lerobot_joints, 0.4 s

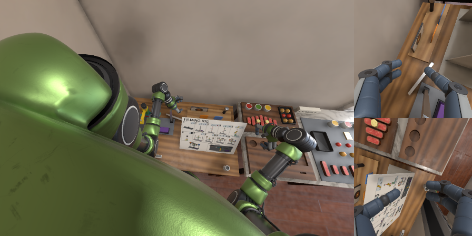R joints 6 5 113 31 -93 126, 524 -218 320, 5 -6 -100, -58 -81 2, 46, tips 0 -32 129, 12 31 131, -12 31 131. L joints 29 1 95 36 -111 13, 500 309 211, 55 -20 -81, -64 -72 -26, 46, tips 0 32 145, 12 -31 146, -12 -31 146. Torso joints 825. Base. Camera 83 37 1029, 35 25 -90, 58 -81 0
{"right_j1.pos": 6.1, "right_j2.pos": 5.2, "right_j3.pos": 113.0, "right_j4.pos": 31.2, "right_j5.pos": -92.7, "right_j6.pos": 126.4, "right_grip.pos": 37, "right_thumb_x.pos": 0.0, "right_thumb_y.pos": -32.4, "right_thumb_z.pos": 129.4, "right_index_x.pos": 11.5, "right_index_y.pos": 31.2, "right_index_z.pos": 130.5, "right_middle_x.pos": -11.5, "right_middle_y.pos": 30.6, "right_middle_z.pos": 130.6, "left_j1.pos": 28.6, "left_j2.pos": 0.7, "left_j3.pos": 95.1, "left_j4.pos": 36.4, "left_j5.pos": -111.2, "left_j6.pos": 12.7, "left_grip.pos": 37, "left_thumb_x.pos": 0.0, "left_thumb_y.pos": 32.2, "left_thumb_z.pos": 145.3, "left_index_x.pos": 11.5, "left_index_y.pos": -31.0, "left_index_z.pos": 146.2, "left_middle_x.pos": -11.5, "left_middle_y.pos": -31.2, "left_middle_z.pos": 146.1, "t1.pos": 825.1, "forward.pos": 0.0, "left.pos": 0.0, "turn_left.pos": 0.0}

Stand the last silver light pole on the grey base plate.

{"right_j1.pos": 6.2, "right_j2.pos": 5.1, "right_j3.pos": 113.0, "right_j4.pos": 31.2, "right_j5.pos": -92.7, "right_j6.pos": 126.3, "right_grip.pos": 37, "right_thumb_x.pos": 0.0, "right_thumb_y.pos": -33.1, "right_thumb_z.pos": 129.2, "right_index_x.pos": 11.5, "right_index_y.pos": 31.3, "right_index_z.pos": 130.4, "right_middle_x.pos": -11.5, "right_middle_y.pos": 30.1, "right_middle_z.pos": 130.3, "left_j1.pos": 18.4, "left_j2.pos": 8.3, "left_j3.pos": 80.5, "left_j4.pos": 21.8, "left_j5.pos": -112.2, "left_j6.pos": 9.8, "left_grip.pos": 37, "left_thumb_x.pos": 0.0, "left_thumb_y.pos": 32.2, "left_thumb_z.pos": 145.2, "left_index_x.pos": 11.5, "left_index_y.pos": -30.5, "left_index_z.pos": 146.1, "left_middle_x.pos": -11.5, "left_middle_y.pos": -31.3, "left_middle_z.pos": 146.0, "t1.pos": 825.2, "forward.pos": -0.1, "left.pos": -0.1, "turn_left.pos": 0.0}
